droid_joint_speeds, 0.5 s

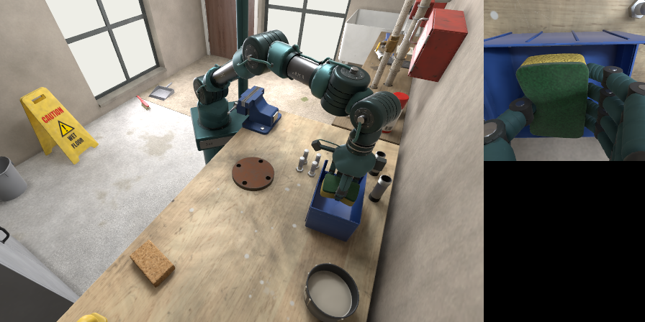R joints -22 49 50 1 81 -119, 697 266 114, 0 0 -100, -77 64 0, 47, tips 0 -37 145, 35 28 147, 12 28 147, -12 28 147, -35 28 147. Camera 1040 -107 650, -68 17 -71, 25 97 -1

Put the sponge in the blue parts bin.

[0.00, 0.05, 0.26, -0.01, -0.31, 0.01, 0.75, 0.000, 0.000, 0.000, 0.000, 0.000, 0.000, 0.000, 0.000, 0.000, 0.000, 0.000, 0.000, 0.000, 0.000, 0.000]
